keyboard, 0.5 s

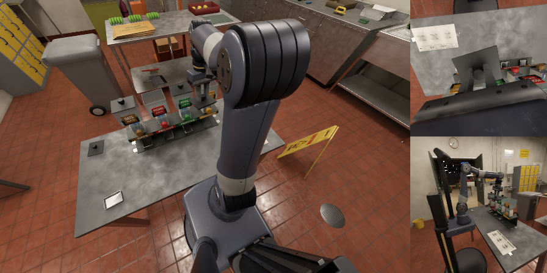R -11 398 471, 0 99 -14, -82 -8 -57, 25. Base. Head -24 56. Camera 751, 0 83 56, 100 0 0

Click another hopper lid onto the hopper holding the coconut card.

> d15 r43 w111 i3 e8 j1 x8
